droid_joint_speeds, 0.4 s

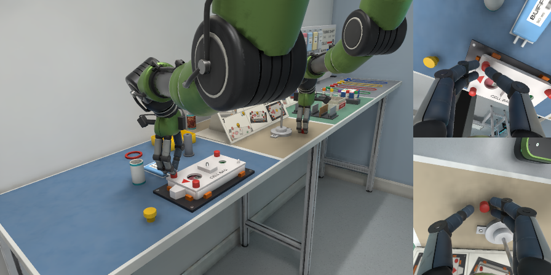R joints 40 16 60 -29 -48 -129, 454 -576 870, -1 5 -100, -24 97 5, 28, tips 0 -23 145, 12 22 147, -12 23 146. L joints -18 11 75 32 -66 118, 527 28 920, -2 6 -100, 30 -95 -6, 9, tips 0 13 145, 12 -13 147, -12 -13 146. Torso joints 827. Base. Camera -16 476 1248, 64 -69 -34, -74 -67 -5

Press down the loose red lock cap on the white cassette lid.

[0.00, 0.01, -0.01, -0.01, 0.00, 0.01, 0.77, 0.000, 0.000, 0.000, 0.000, 0.000, 0.000, 0.000, 0.000, 0.000, 0.00, 0.02, -0.06, 0.01, 0.03, -0.02, 0.96, 0.000, 0.006, 0.000, 0.000, 0.014, 0.000, 0.000, 0.014, 0.000, -0.001, 0.000, 0.000, 0.000]
